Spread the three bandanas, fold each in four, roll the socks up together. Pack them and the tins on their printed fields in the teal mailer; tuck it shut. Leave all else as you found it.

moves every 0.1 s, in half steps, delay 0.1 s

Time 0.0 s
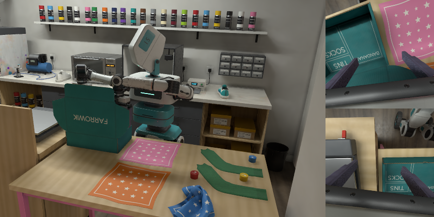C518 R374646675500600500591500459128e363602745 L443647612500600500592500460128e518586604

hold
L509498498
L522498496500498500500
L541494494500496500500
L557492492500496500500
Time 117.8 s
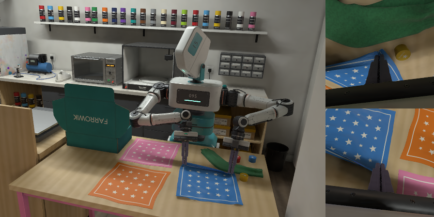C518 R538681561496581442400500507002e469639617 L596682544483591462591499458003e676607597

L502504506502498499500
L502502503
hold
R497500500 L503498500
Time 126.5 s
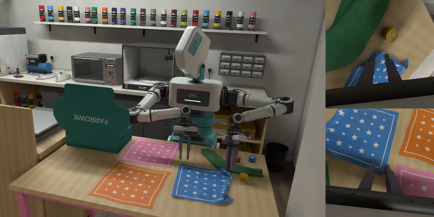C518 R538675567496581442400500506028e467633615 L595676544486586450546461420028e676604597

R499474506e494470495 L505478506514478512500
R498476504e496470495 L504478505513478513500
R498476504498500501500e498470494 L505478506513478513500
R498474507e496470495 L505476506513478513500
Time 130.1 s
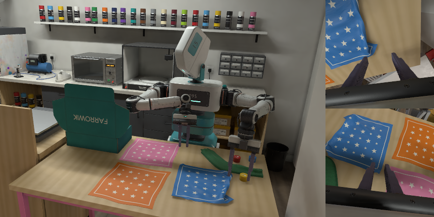C518 R536659570496579439400499506028e465616613 L590658497490597476592500460069e639596575

hold
hold
L499504498500496500500
L498508497500490500494
L496512498497484500500
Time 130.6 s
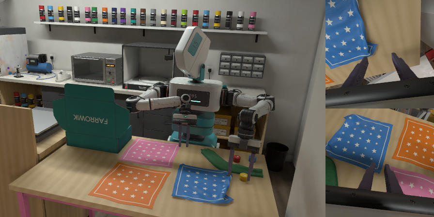C518 R536659570496579439400499506028e465616613 L590658497490597476592500461069e639596575

L494516499497480500487
L493518498496476501500
L490522497496472501492
L490524497496470501500
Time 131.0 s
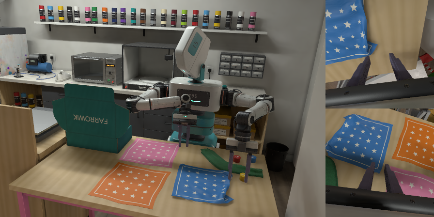C518 R536659570496579439400499506028e465616613 L588661496494596473597499475056e638597574

L489524496496472501493
L492524496496472501500
L493524498497470500493
L490522497497470500500
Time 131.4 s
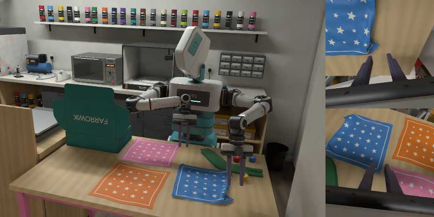C518 R536659570496579439400499506028e465616613 L587667495500595469600499498042e635598573

L492524496496470501494
L495528496496470501500
L495532496496472501496
L494536495496472501500
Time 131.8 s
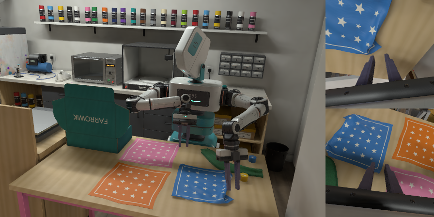C518 R536659570496579439400499506028e465616613 L585672495508594467598499521029e630600572

L497538492496472498497
L498536494496474498500
L496530495497478500500
L499524496497484500500
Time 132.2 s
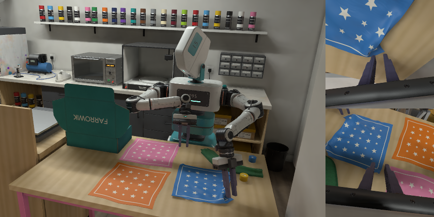C518 R536659570496579439400499506028e465616613 L584680493515593467591500541022e623604571

L500518497499490498500
L499510498500496500500
hold
hold
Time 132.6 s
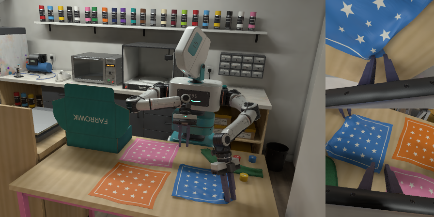C518 R536659570496579439400499506028e465616613 L584684493519593468587500549022e619607570

hold
L500500500
L500502500
L500504500500498500490
L500506500
L500506500500500500500
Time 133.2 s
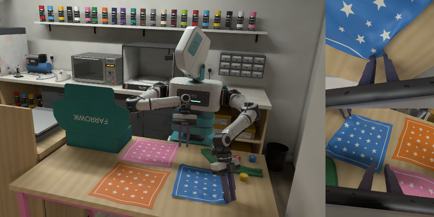C518 R536659570496579439400499506028e465616613 L584685493519593468587500549022e619607570

L500506500
L501506502
hold
L501508502500500500494
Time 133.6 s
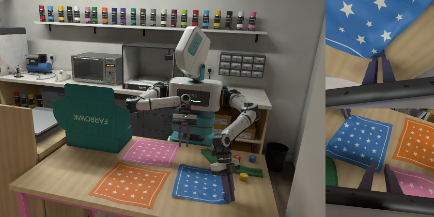C518 R536659570496579438400499506028e465616613 L584685493518593467587500549012e619607570

L501508502500500500494
L501508502502500499495
hold
hold
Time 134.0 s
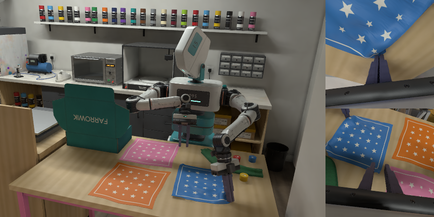C518 R536659570496579438400499506028e465616613 L584685493519593467587500549002e620607570

R502500499
hold
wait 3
L502500499500504500500
L503492498500510500500
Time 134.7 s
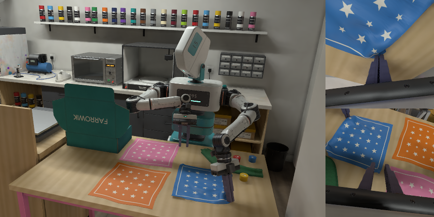C518 R536659570496579438400499506028e465616613 L584685493519593467587500549002e619607570

L504478495501518502500
L502464493501524502500
L502456493500526500500
L501454494500526500500
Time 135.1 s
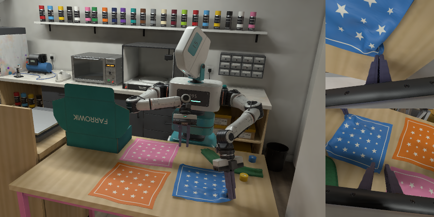C518 R536659570496579439400499506028e465616613 L584680492513593465593500536002e624605571

L500450497499526498500
L501450502499524498500
L499448506497522500500
L498450507497520500500
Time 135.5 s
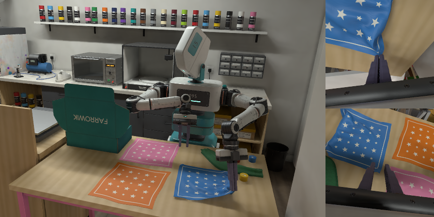C518 R536659570496579439400499506028e465616613 L584669491507592462598500517002e630600572

L498454504497520500500
L500460503497520500500
L500476497496520501500
L503494490496518501500
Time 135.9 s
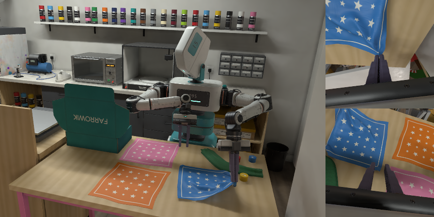C518 R536659570496579439400499506028e465616613 L584659492501591459600500502002e635596574

L505518484496516501500
L509532478496516501500
L509540476496516501500
L509544476496516501500
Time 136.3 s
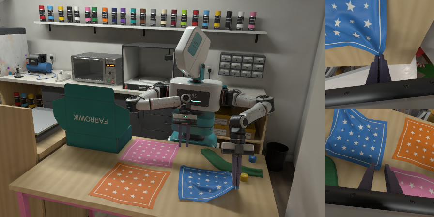C518 R536659570496579439400499506028e465616613 L586663488495590456599501489002e639598574

L507546477496514501500
L506548478497510500500
L501550482497508500500
L496548485
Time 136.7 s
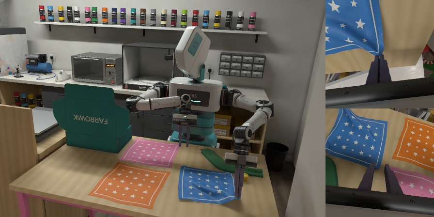C518 R536659570496579439400499506028e465616613 L587674483490589455598500480002e639604573

L497544490
L497538492
L498530494
L498520494
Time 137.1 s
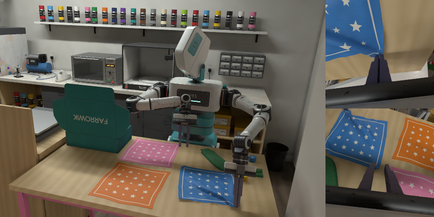C518 R536659570496579439400499506028e465616613 L586683481490589455598500479002e636610572

L498512497
L498504501500502500500
hold
hold
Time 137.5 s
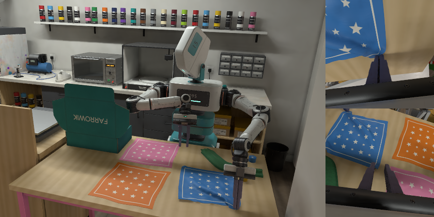C518 R536659570496579438400499506028e465616613 L586685480490588454598500478002e635611572

L500504500500500500520
hold
hold
hold
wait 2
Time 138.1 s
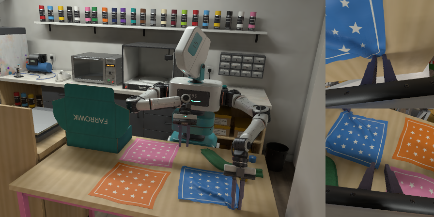C518 R536659570496579439400499506028e465616613 L586685480489588454598500478022e635611572

hold
hold
L501492502502500499500
L500482503502500499503
L496466505503500500500
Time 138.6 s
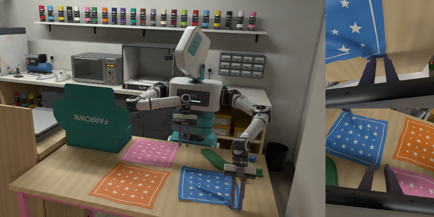C518 R536659570496579439400499506028e465616613 L586684481490589455598500478022e635611572

L495456514504500499506
L493450523508500497500
L487450530510502497505
L484448538512502499500
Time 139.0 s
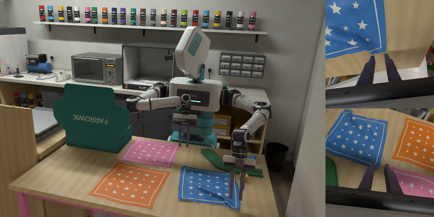C518 R536659570496579439400499506028e465616613 L585674484491590458598500478030e636606572

L481448545513502497503e495460504
L482448546515502496500e494464505
L482450546515502496504e490470503
L481452547515504496500
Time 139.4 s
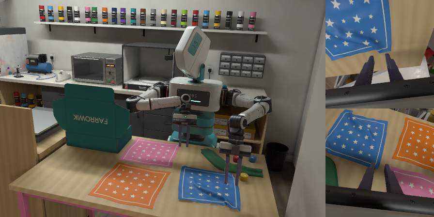C518 R536659570496579439400499506028e465616613 L581662494492594468597500476037e635599573

L482452546514504495503
L483456541512502496500
L484464535512502499500
L489472526509500498500
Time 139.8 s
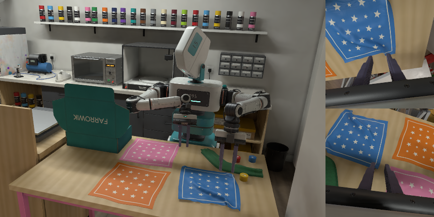C518 R536659570496579439400499506028e465616613 L577652504494597477597500474040e633593574

L493482518506500498500
L497490510
hold
L500500500
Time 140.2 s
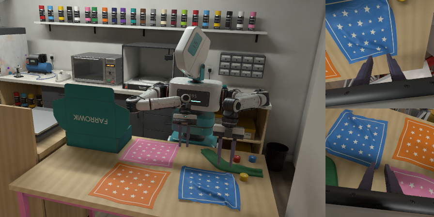C518 R536659570496579439400499506028e465616613 L576649507495598480596500473040e631590574

hold
R499500498
R499502488497500500500
R498504474497498500500
R495508454496496498500
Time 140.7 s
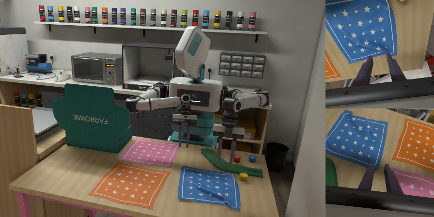C518 R536659568496578438400500506028e464617613 L576649507495598480596500474040e631590574

R494510436494496499497
R491512426493496500500
R494512419492494499500e495502504
R492512418492494499500
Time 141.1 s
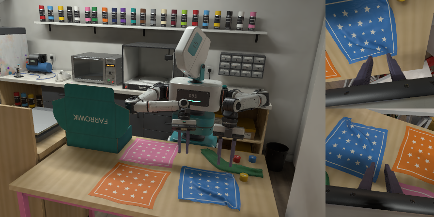C518 R535662554498576435400500503028e463618614 L576649507495598480596500474040e631590574

R493512415490494500500
R493514412490494500500
R492514410489494499497
R493514412489494499500
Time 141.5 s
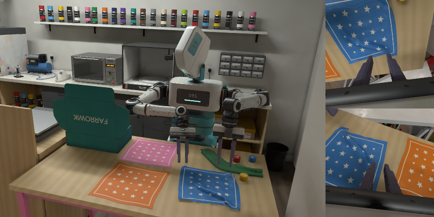C518 R533664534501571430400500499022e464620614 L576649507495598480596500474040e631590574

R493514415492494499500
R494512416492494499500
R495514421492494499500e523506490
R497520430492496499500e526504488
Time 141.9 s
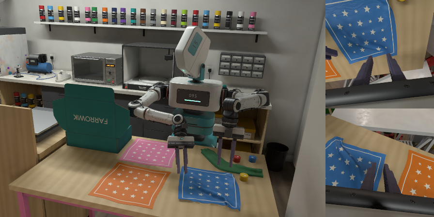C518 R531668516504567426400500495022e468622612 L576649507495598480596500474040e631590574

R497522437493496500497e530510487
R500526450
R502530460497498500495
R502534466499500498500
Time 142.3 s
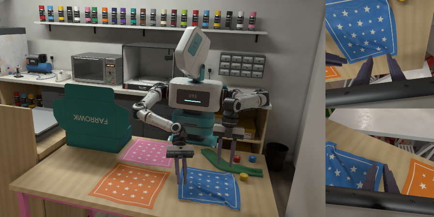C518 R530673503506565424400500492017e474624609 L576649507495598480596500474040e631591574

R501534469
R504532472
R503526475
R501520482
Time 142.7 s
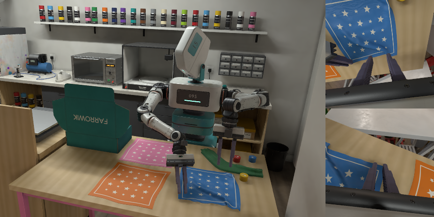C518 R530680496506564424400500492017e481628608 L576649507495598480596500474040e631591574

R499514488
R501506494
hold
hold
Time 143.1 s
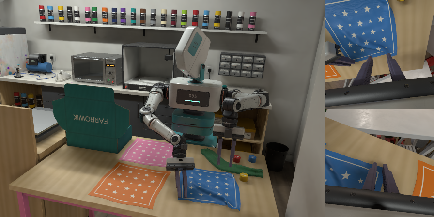C518 R531683494506564424400500492017e485629607 L576649507495598480596500473040e631591574

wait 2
R500502500
R496504498
R486506495
R481506495
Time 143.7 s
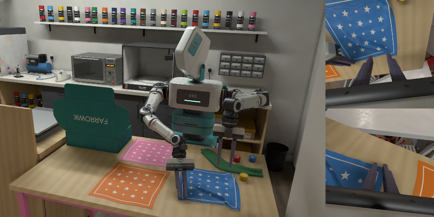C518 R530683494506564424400500492017e485629607 L576649507495598480596500474040e631591574

R480504493500500500497
R480506493500500500509
R481508495
R481506495
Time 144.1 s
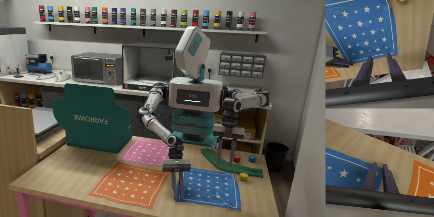C518 R526684492506564423400501492017e483630608 L576649507495598480596500474040e631591574

R480506493
R477506493
R478506494
R478506494
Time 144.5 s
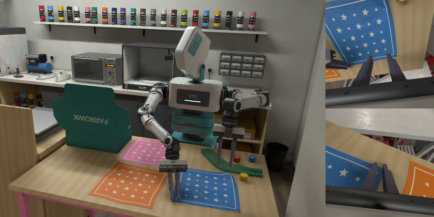C518 R522684491506564423400501492016e482630608 L576649507495598480596500474040e631591574

R478506494
R482506493
R490506497
hold
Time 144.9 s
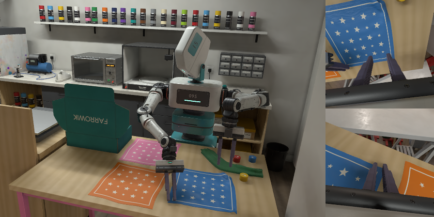C518 R518684490506564423400501492016e481630608 L576649507495598480596500474040e631591574

hold
R498502501
R500494503501500502504
R499484506
R502476506501500502508
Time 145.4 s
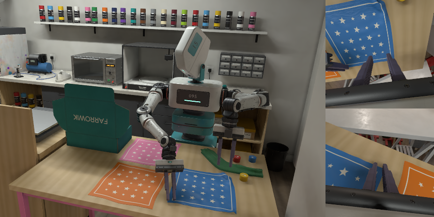C518 R518683490506564423400500492016e481629608 L576649507495598480596500473040e631591574

R501474504
R499476506
R499478506
R500484503
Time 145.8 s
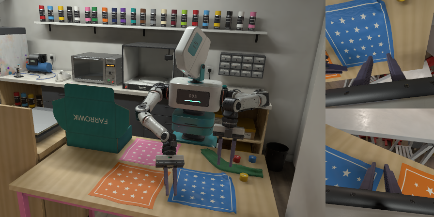C518 R518677491506564424400500492024e478627608 L576649507495598480596500473040e631591574

R501492502
hold
hold
hold
L503506508502504499500
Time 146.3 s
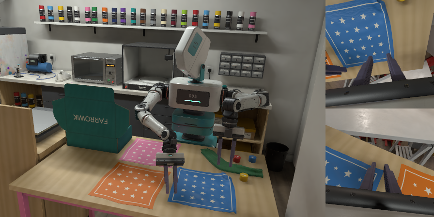C518 R518676492506564424400500492024e477626609 L576649507495598480596500473040e631591574

L511514517504508499497
L516522528506512498500
L521528534506514498500
L524534542508518497500
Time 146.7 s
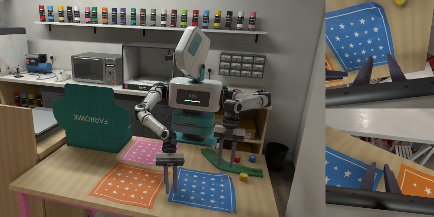C518 R518676492506564424400500492024e477626609 L578652510495598483595500468040e634592575

L526538548509520496500
L529542551511522494494
L530544553511522494492
L532542551511522494500
